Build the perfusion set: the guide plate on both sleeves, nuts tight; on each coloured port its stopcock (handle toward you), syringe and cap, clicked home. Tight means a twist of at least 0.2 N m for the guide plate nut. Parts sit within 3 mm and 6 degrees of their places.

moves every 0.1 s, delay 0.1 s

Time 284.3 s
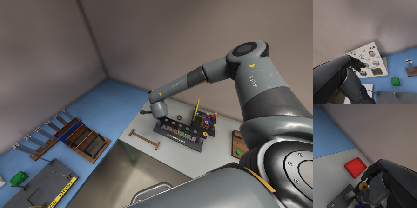C548 R504641355501600504517496598026t517526624i526569625m506568625r487540566e566537325 L334590257500600500600500506096t517513622i529394623m506393625r482393621e401503189 E483548

R500499500500506500500t500500499i500496500m500495500
R500500501500517500500i500495500m500495500
R499500501500530500500i500495500m500494500
R499500501501543499500i500495500m500494500
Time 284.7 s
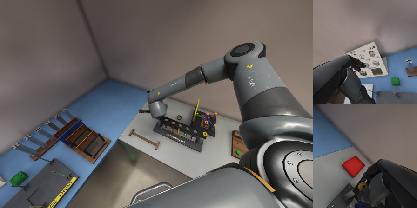C548 R504641356501600504535496593021t517526623i525564625m506562625r487540566e562540327 L334590257500600500600500506096t517513622i529394623m506393625r482393621e401503189 E483548

R499500501501552499500t500505499i500498499m500497498
R499500500500556499500t502518496i500494498m500493496r500501498
R499499500500557499500t504530490i499489495m500488493r500500497
R499499501501557499500t504531488i499486495m500485492r500500497
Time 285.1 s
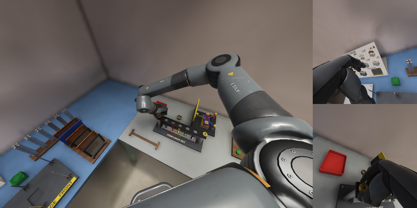C548 R504641356503600501591496542017t516528623i525562624m506562625r487541565e551551328 L334590257500600500600500506096t517513622i529394623m506393625r482393621e401503189 E483548

R500499501501557499500t504531488i499484494m500483491r500500497
R501498501501557499500t504529489r500500497
R501498501501557500500r500500497
R501498501501557500500m500483492r500500497
